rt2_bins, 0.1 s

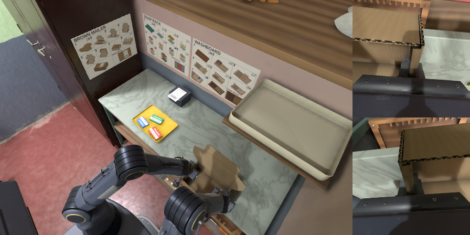R 541 -193 822, 44 0 -90, 1 100 0, 9. L 541 17 822, 44 0 -90, 0 100 0, 9. Base. Camera 180 -199 1845, 44 41 -80, 69 -73 0

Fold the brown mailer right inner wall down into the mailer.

0 128 138 128 128 128 128 254 128 138 128 128 128 128 254 128 128 128
